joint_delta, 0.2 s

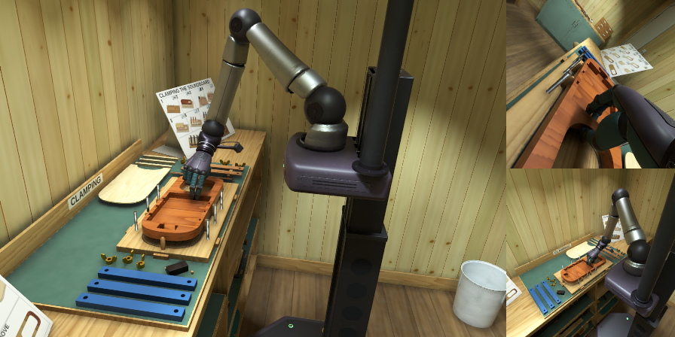R joints 31 57 7 107 58 56 -172, 428 4 63, 17 28 -94, -5 96 28, 16, tips 15 31 124, 22 61 126, 6 61 125, -10 43 56, -22 42 51. Torso joints 839. Base. Camera 125 1067 647, 11 -91 -41, -99 -14 5

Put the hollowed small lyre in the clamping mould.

R518502529504483459505485t502533486i498481492m500482490r500500500l500500500
